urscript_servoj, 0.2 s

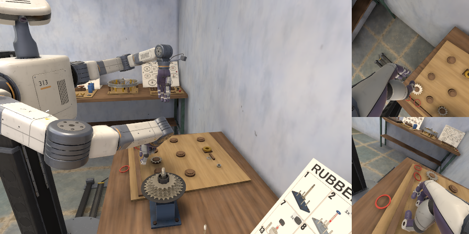R joints 78 13 -98 77 123 -68 -57, 434 59 34, -27 -13 -96, -44 90 0, 19, tips 17 23 106, 17 70 107, 6 43 69, -10 40 61, -21 39 56. L joints 95 77 -80 106 100 -100 131, 470 363 239, 12 -67 -74, 13 -73 68, 31, tips 24 -57 117, 21 -103 125, 4 -103 125, -12 -104 122, -28 -102 103. Torso joints 682. Base. Camera 734 -654 526, -19 91 -36, 98 21 0
servoj([1.3646, 0.2215, -1.7143, 1.3380, 2.1381, -1.1873, -1.0015]) # right
rq_move(205) # right
set_thumb([0.017, 0.023, 0.106]) # right
set_index([0.017, 0.070, 0.107]) # right
set_middle([0.006, 0.043, 0.069]) # right
set_ring([-0.010, 0.040, 0.061]) # right
set_little([-0.021, 0.039, 0.056]) # right
servoj([1.6631, 1.3383, -1.4006, 1.8461, 1.7402, -1.7520, 2.2807]) # left
rq_move(172) # left
set_thumb([0.024, -0.057, 0.117]) # left
set_index([0.021, -0.103, 0.125]) # left
set_middle([0.004, -0.103, 0.125]) # left
set_ring([-0.012, -0.104, 0.122]) # left
set_little([-0.028, -0.102, 0.103]) # left
set_torso([0.682])
set_base([0.000, 0.000, 0.0000])

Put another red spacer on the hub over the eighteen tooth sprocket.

rq_move(201) # right
set_thumb([0.017, 0.022, 0.107]) # right
set_index([0.016, 0.072, 0.108]) # right
set_middle([0.006, 0.044, 0.073]) # right
set_ring([-0.010, 0.039, 0.063]) # right
set_little([-0.021, 0.038, 0.058]) # right
rq_move(173) # left
set_middle([0.004, -0.104, 0.126]) # left
set_ring([-0.013, -0.104, 0.122]) # left
set_little([-0.028, -0.102, 0.104]) # left
set_base([0.000, 0.000, -0.0003])
